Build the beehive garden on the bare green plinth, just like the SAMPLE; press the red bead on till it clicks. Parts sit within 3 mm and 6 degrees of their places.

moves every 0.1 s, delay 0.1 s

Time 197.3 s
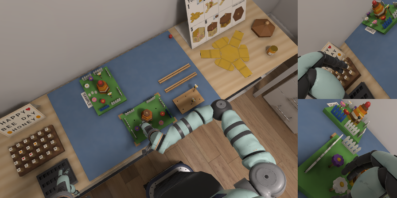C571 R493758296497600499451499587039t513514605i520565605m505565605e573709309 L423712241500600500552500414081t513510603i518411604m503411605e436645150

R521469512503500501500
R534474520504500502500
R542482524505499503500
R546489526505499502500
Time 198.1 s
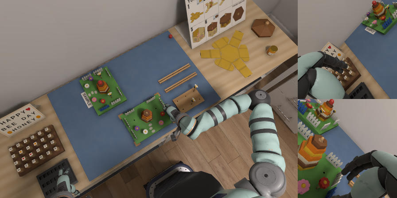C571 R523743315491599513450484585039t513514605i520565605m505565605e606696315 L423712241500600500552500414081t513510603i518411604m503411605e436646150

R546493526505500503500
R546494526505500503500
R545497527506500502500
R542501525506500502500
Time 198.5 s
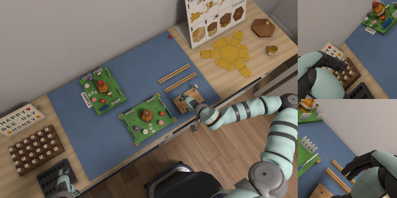C571 R543740328486597521451475583039t513514605i520565605m505565605e631688307 L423712241500600500552500414081t513510603i518411604m503411605e436646150

R533512519504500502500
R521520512503500501500
R511514506
R503505501500500500500
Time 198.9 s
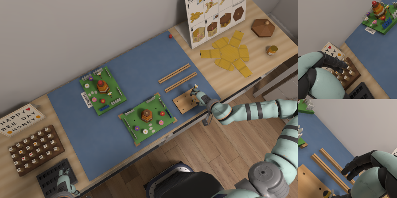C571 R556746335485595527451469581039t513514605i520565605m505565605e643683299 L423712241500600500552500414081t513510603i518411604m503411605e435646150

hold
hold
R501498499
hold
R500502500t500503500i500499500m500499500e498500502
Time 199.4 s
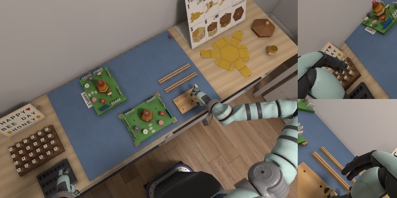C571 R556747335485595526451469582039t513514605i520565605m505565605e643684299 L423712241500600500552500414081t513510603i518411604m503411605e435646150

R500509501t500511498i499495499m500495499e496505503
R500513501t500503500i500498500m500498500e496508503
R501514500t501511498i499494499m500494499e496511502
R500509500t500496500i500501500m500500501
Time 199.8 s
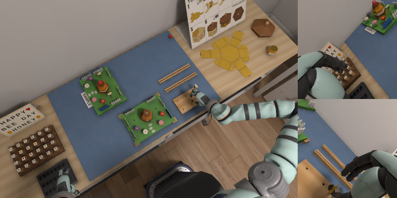C571 R556751336485595526451469582029t513520604i520562605m505562605e642686300 L423712241500600500552500414081t513510603i518411604m503411605e435646150

R501504499m500501500
hold
hold
R500498499
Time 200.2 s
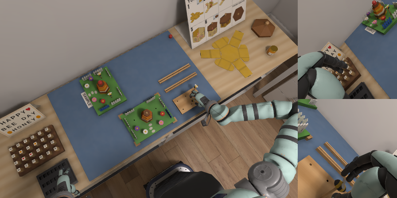C571 R556754336485595526451469582032t513518604i520562605m505562605e642688300 L423712241500600500552500414081t513510603i518411604m503411605e436646150

Rt500504500i500496500m500495500
hold
hold
Rt500503500i500496500m500495500
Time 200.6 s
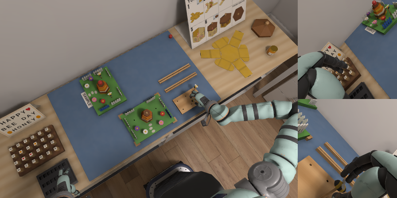C571 R556754336485595526451469582027t513520604i520559605m505559605e642688300 L423712241500600500552500414081t513510603i518411604m503411605e436646150

Rm500495500
Rt500503500i500496500m500495500
Ri500496500m500495500
Rt500503500m500495500
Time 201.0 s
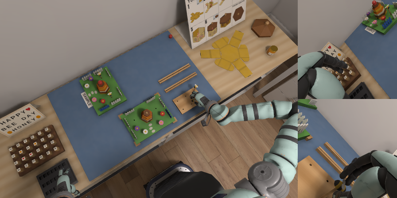C571 R556754336485595526451469582019t513522604i520555605m505553605e642688300 L423712241500600500552500414081t513510603i518411604m503411605e436646150

Rt500503500i500496500m500495500
Rt500503500i500496500m500495500
Rt500498500i500496500m500495500
Ri500501500m500495500
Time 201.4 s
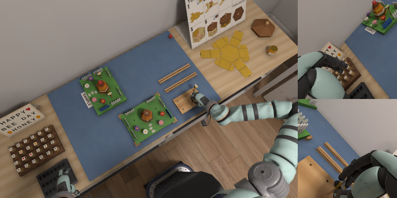C571 R556754336485595526451469582012t513525604i520551605m505548606e642688300 L423712241500600500552500414081t513510603i518411604m503411605e436646150

Rt500501500i500501500m500500499
Ri500501500
R500492499i500499500m500501499
R500479499
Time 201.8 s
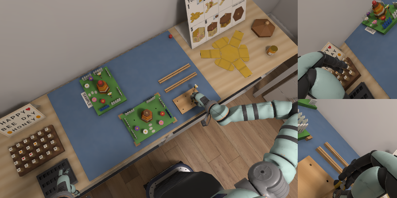C571 R556754336485595526451470582013t513524604i520552605m505547605e642688300 L423712241500600500552500414081t513510603i518411604m503411605e436646150

R495468498
R486461497501500500500
R474464495502500500500
R462475493502500500500
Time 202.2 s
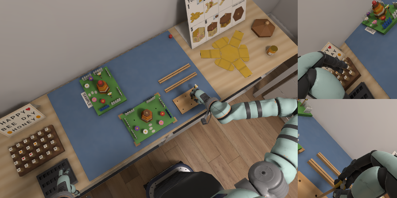C571 R551739335484595528451468581012t513524604i520551605m505547605e642682300 L423712241500600500552500414081t513510603i518411604m503411605e436646150

R454486492502500499500e459517525
R451494492503500499500e452521524
R451498492503500500500e449524519
R452500491503500500500e448522515
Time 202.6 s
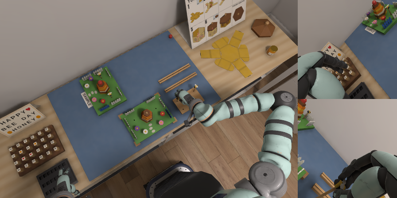C571 R531735333486594531451466580012t513524604i520551605m505547605e625689310 L423712241500600500552500414081t513510603i518411604m503411605e435646150

R454505491503500500500e449521510
R456514491503499500500e452523504
R466522493503499500500e463523499
R482529496e479522496
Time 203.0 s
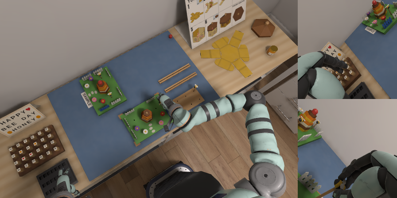C571 R510739329486593534450464579012t513524604i520551605m505547605e603698315 L423712241500600500552500414081t513510603i518411604m503411605e436645150

R494524498e491516496
R500511499
hold
hold
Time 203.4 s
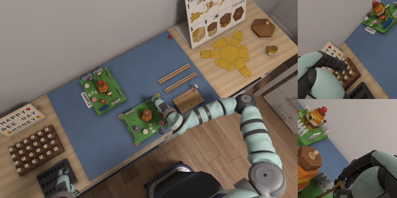C571 R507748329486593535450463578012t513524604i520551605m505547605e597705314 L423712241500600500552500414081t513510603i518411604m503411605e436645150

hold
R501496501498496498500
R500495503495491496500
R500498503494490495500
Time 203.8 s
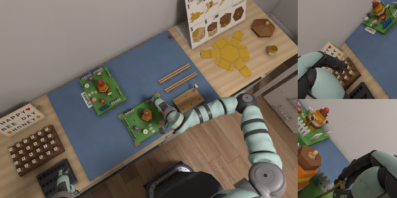C571 R507747329487594532446466577012t513524604i520551605m505547605e598704314 L423712241500600500552500414081t513510603i518411604m503411605e436645150

R500501502495491495500
R501501501497494497500
hold
R501498500
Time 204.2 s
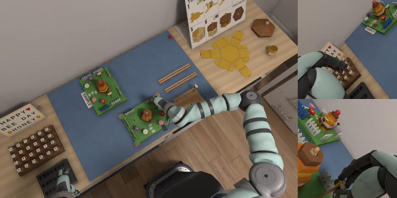C571 R507748330489596525436474572012t513524604i520551605m505547605e599699315 L423712241500600500552500414081t513510603i518411604m503411605e436645150

hold
R501499500
R501503500
R501506499500501499500
R501505499
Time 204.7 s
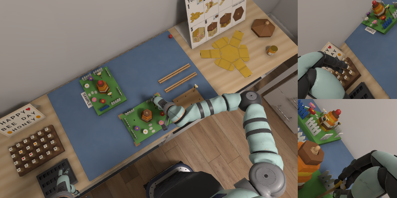C571 R507749330489596525436474572012t513524604i520551605m505547605e599699315 L423712241500600500552500414081t513510603i518411604m503411605e436645150

R501502500500500500500
R501501500
hold
R501500499
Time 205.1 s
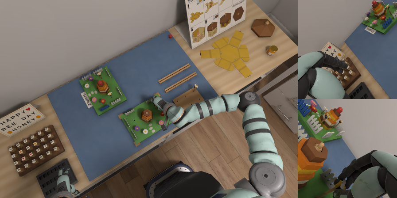C571 R506751330490596525436474572012t513524604i520551605m505547605e599700315 L423712241500600500552500414081t513510603i518411604m503411605e436645150

hold
hold
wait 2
R501502500
R501506500
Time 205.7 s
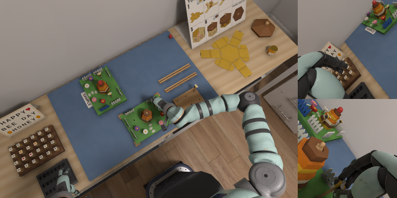C571 R506751330490596525436474572012t513524604i520551605m505547605e599701315 L423712241500600500552500414081t513510603i518411604m503411605e436645150

R501504500
hold
R501499499
hold
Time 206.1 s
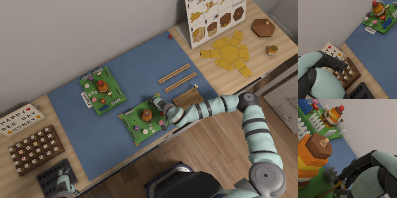C571 R506753330490596525436474572012t513524604i520551605m505547605e599702314 L423712241500600500552500414081t513510603i518411604m503411605e436645150

hold
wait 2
R500498499
hold
hold
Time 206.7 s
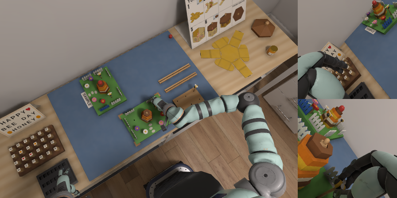C571 R506753330490596525436474572012t513524604i520551605m505547605e599702314 L423712241500600500552500414081t513510603i518411604m503411605e436645150

hold
R502499499
hold
R502498499
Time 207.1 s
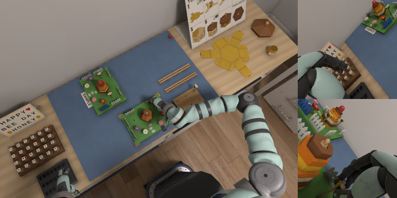C571 R506753330490596525436474572012t513524604i520551605m505547605e599702314 L423712241500600500552500414081t513510603i518411604m503411605e436645150

hold
hold
hold
Rt499500500i500501500m500501500
Rt499496500i500506500m500508501
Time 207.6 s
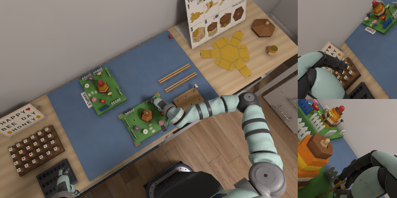C571 R507753330490596525436474572012t513524604i520551605m505547605e599702314 L423712241500600500552500414081t513510603i518411604m503411605e436645150

Rt499491500i500512500m500515501
Rt500490500i500512500m500516500
Rt500493500
Ri500504500
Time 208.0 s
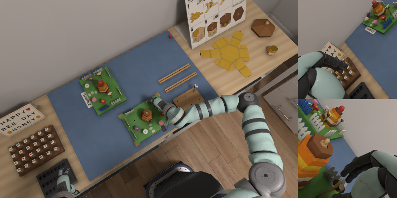C571 R507753330490596525436474572033t512516604i520562605m505562605e599702314 L423712241500600500552500414081t513510603i518411604m503411605e436645150

hold
hold
hold
hold
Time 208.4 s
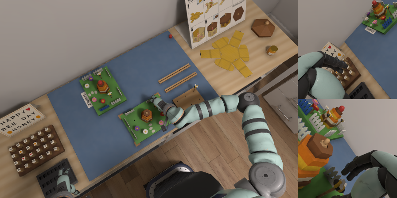C571 R507753330490596525436474572038t512514604i520564605m505565605e599702314 L423712241500600500552500414081t513510603i518411604m503411605e436645150

R503485501e502489502
R508473503e508481504
R522473508499502501500e522480502
R536479515499503502500e535482498
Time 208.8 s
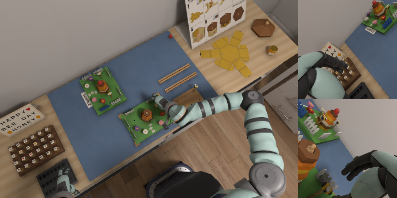C571 R509746331490596525436474573038t512514604i520565605m505565605e601698315 L423712241500600500552500414081t513510603i518411604m503411605e436645150

R543485519500503503500e542482494
R546492520500504503500
R546495521500504502500
R545495520500504502500
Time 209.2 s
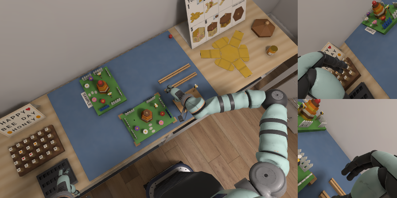C571 R528741339487596525441472576038t512514604i520565605m505565605e619690313 L423712241500600500552500414081t513510603i518411604m503411605e435646150

R545495520500504502500
R545496520500504502500
R545499520500504502500
R544504519500503502500
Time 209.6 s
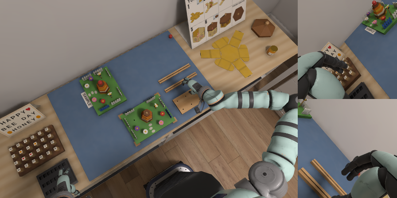C571 R548740349485595526447470579038t512514604i520565605m505565605e635683305 L423712241500600500552500414081t513510603i518411604m503411605e435646150

R533514513500502502500e515493489
R520520508500502501500e506502496
R509514504
hold
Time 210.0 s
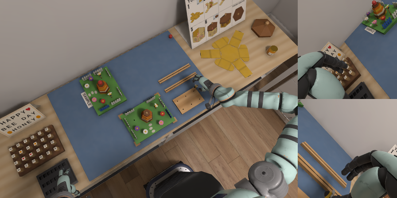C571 R560746354484595526450469581038t512514604i520565605m505565605e642680300 L423712241500600500552500414081t513510603i518411604m503411605e436646150

hold
hold
hold
hold
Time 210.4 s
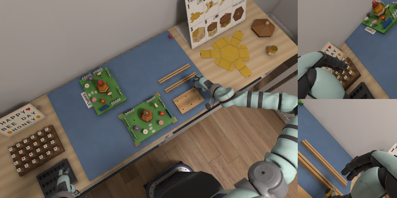C571 R560747354484595526450469581038t512514604i520565605m505565605e642681300 L423712241500600500552500414081t513510603i518411604m503411605e436645150

R501505501500501500500t500503500i500499500
R501512503500502500500t501510499i500496500m500496500
R501515502t500503500i500499500m500499500
R501513500t501509498i500496499m500496499
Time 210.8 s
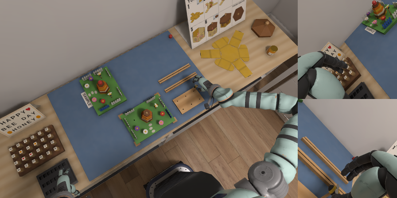C571 R561751355484595526452469582031t513519604i520562605m505563605e642683300 L423712241500600500552500414081t513510603i518411604m503411605e436646150

R501507499t500496500i500501500m500500501
Ri500501500m500500501
hold
hold
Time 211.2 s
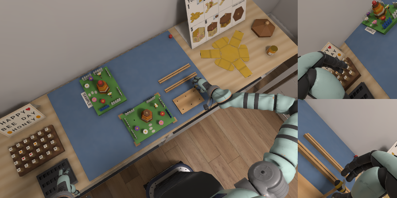C571 R561754355484595526452469582032t513518604i520562605m505562606e641686301 L423712241500600500552500414081t513510603i518411604m503411605e436645150

Rt500504500i500496500m500494499
hold
Ri500496500m500494499
Rt500503500i500496500m500495500
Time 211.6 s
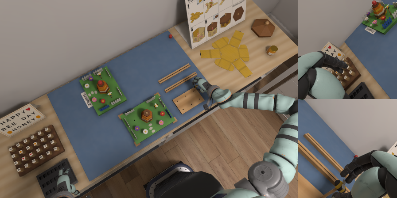C571 R561754355485595526452469582026t513520604i520559605m505558605e641686301 L423712241500600500552500414081t513510603i518411604m503411605e436646150

Rt500503500i500496500m500496500
Ri500496500m500496500
Rt500503500i500496500m500495500
Rt500503500i500496500
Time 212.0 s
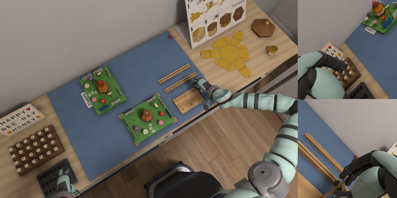C571 R561754355485595526452469582018t513523604i520555605m505553605e641686301 L423712241500600500552500414081t513510603i518411604m503411605e436646150

Rt500503500i500496500m500495500
Rt500503500i500495500m500495500
Rt499498500i500501500m500495500
Rm500497500
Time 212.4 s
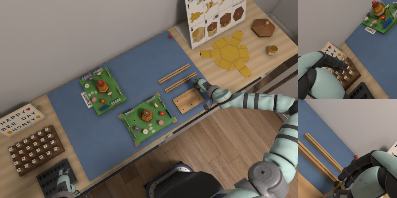C571 R561754355485595526452469582012t513525604i520551605m505547606e641686301 L423712241500600500552500414081t513510603i518411604m503411605e436646150

Rt500501500i500499500m500500499
Rt500503500
R500491500
R500477500
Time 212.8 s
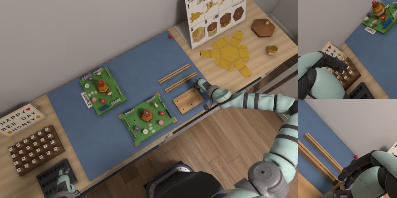C571 R561753355485595526452469582012t513524605i521551606m505547605e641686301 L423712241500600500552500414081t513510603i518411604m503411605e436646150

R500463499
R499452498m500499500
R493449494
R482452489501500500500
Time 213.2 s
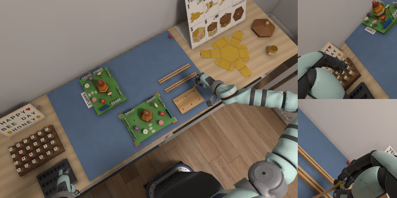C571 R560736355484595527452469582012t513525605i521550606m505547605e643677299 L423712241500600500552500414081t513510603i518411604m503411605e436645150

R471463484
R461477479502500499500e477503518
R455489477e466510524
R452495475502500500500
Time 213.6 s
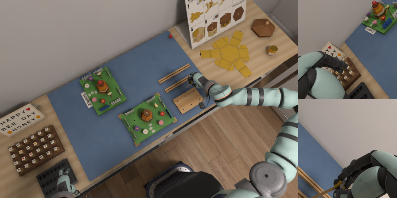C571 R546723347485595529452468581011t513525605i521550606m505547605e638674302 L423712241500600500552500414081t513510603i518411604m503411605e435646150

R452498474503499500500
R453498474503499500500
R454499473502500500500e448514517
R453499473502500499500e444511513
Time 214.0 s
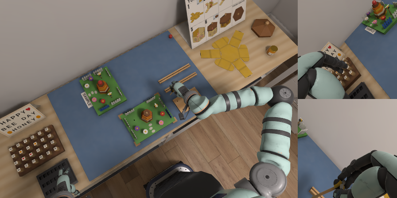C571 R524723337486594532451465580011t513525605i521550606m505547605e619681313 L423712241500600500552500414081t513510603i518411604m503411605e436646150

R453499474502500499500e443511508
R453498474503500500500e443510503
R454499474e444510499
R454499475502500500500e444508494
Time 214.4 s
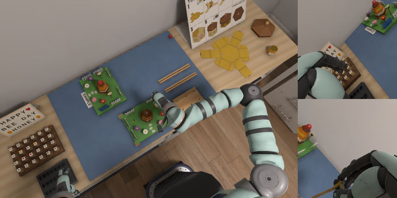C571 R502722326487593535451463579011t513525605i521550606m505547605e594686317 L423712241500600500552500414081t513510603i518411604m503411605e435646150

R455504476502499500500e447509489
R457513476502499500500e451512485
R466526480502500500500e461518485
R478539487502500501500e475524486
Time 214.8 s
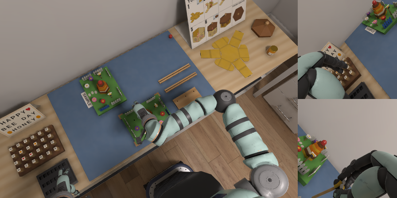C571 R482727315488592538450462578011t513525605i521550606m505547605e570690313 L423712241500600500552500414081t513510603i518411604m503411605e435645150

R489544493e487525489
R498541498e495521493
R502530500
R503513500
